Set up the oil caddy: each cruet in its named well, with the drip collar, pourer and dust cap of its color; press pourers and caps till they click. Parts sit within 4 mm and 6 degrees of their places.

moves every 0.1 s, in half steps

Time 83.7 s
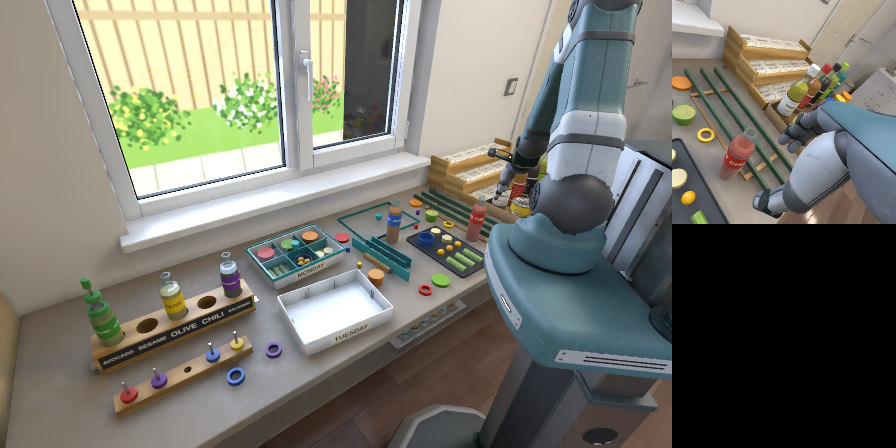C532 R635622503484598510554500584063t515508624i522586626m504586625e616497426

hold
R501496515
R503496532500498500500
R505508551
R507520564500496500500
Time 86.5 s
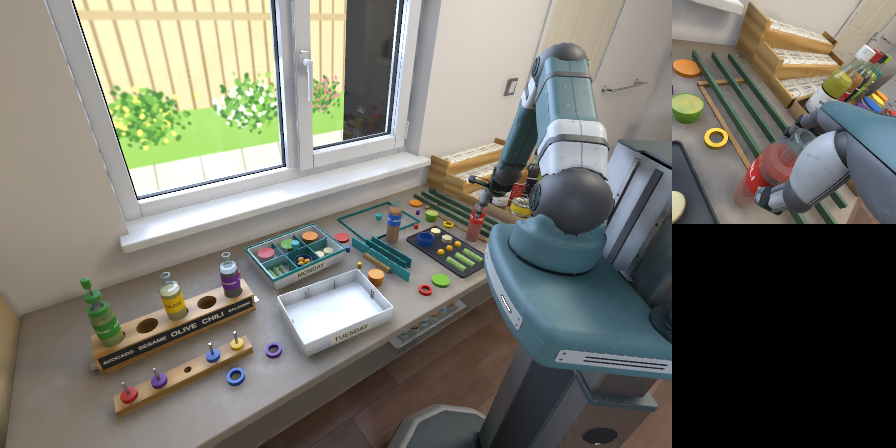C532 R633651523484598509549500587055t515512624i521582626m504582625e619523450

hold
Rt500503500i500496500m500496500
Rt500506499i500498499m500501499
Rt501516497i500493498m500498498
Rt502524495i500487497m501494498
R500492500t502522495i500486497
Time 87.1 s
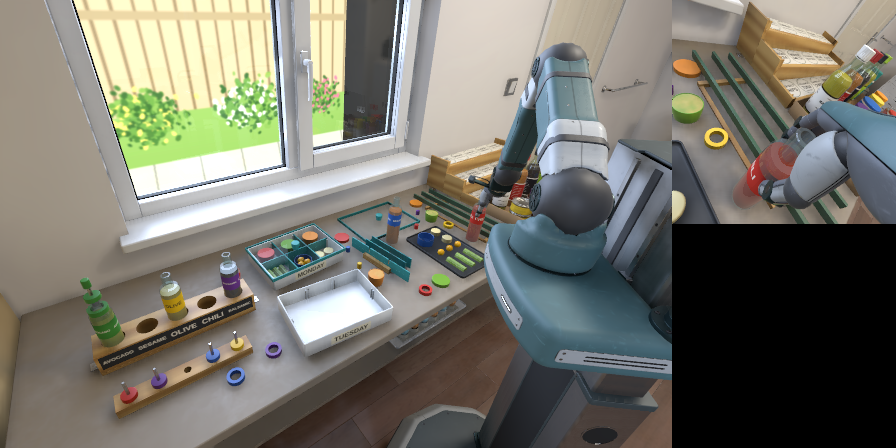C532 R633652523484598509549500587040t515520624i521575625m504575625e619523450

R500478500t502522494i499484496m500491498
R500456500m500490498
R500432500i499484497
R491408495500498500500t502523494m500492498
R474388488500496500500
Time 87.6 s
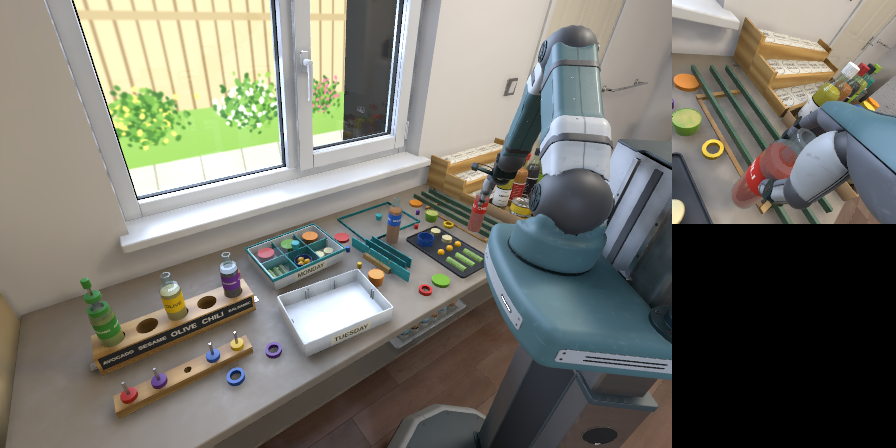C532 R632638522484598509548500588039t515521624i521574625m504574625e617513443

R448392477500492500500
R417414463500486500500
R394442457498480501500
R382466451498478501500
R376480448500476500500
